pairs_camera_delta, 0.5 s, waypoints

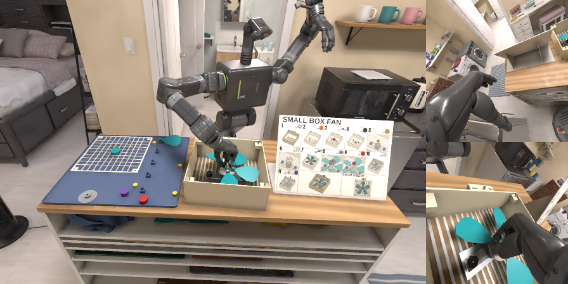R 43 84 911, -3 84 54, 84 -27 47, 1, tips 15 34 124, 16 56 125, 7 45 63, -10 43 56, -22 42 51. L 494 -455 1087, -3 84 55, -39 -51 76, 96, tips 15 12 123, 21 -106 124, 4 -106 125, -13 -107 122, -28 -104 102. Base. Camera 640, 3 -84 -55

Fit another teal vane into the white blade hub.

R: position x=+14 y=-2 z=+4 rotation rx=-1.0 ry=+27.8 rz=+17.8 grip=-1 thumb thumb_x=+2 thumb_y=+16 thumb_z=-5 index index_x=+3 index_y=-16 index_z=-7 middle middle_x=+0 middle_y=+0 middle_z=+0 ring ring_x=+0 ring_y=-1 ring_z=+0 little little_x=+0 little_y=+0 little_z=+0 | L: position x=+0 y=+0 z=+0 | base forward=+0 left=+0 turn_left=+0.0
